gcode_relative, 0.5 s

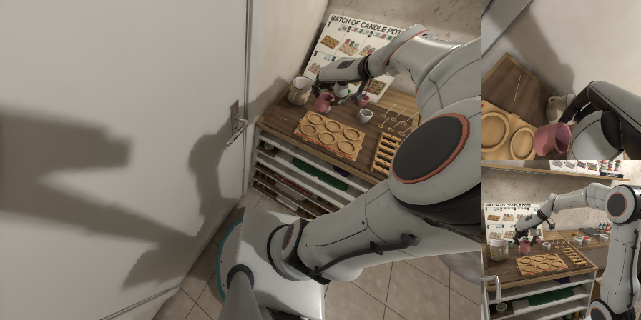R 628 -57 140, 29 -20 -94, 61 79 2, 32, tips 22 30 177, 22 104 178, 9 64 89, -14 61 80, -31 60 72. Camera 7 170 578, 50 11 -86, 21 -98 0

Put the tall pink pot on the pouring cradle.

G91 G1 X-1.8 Y0.0 Z-41.4 A-0.1 B0.2 C0.0 S17.2
M100 (thumb) 0.3 1.8 0.0
M100 (index) -0.1 -1.0 -0.1
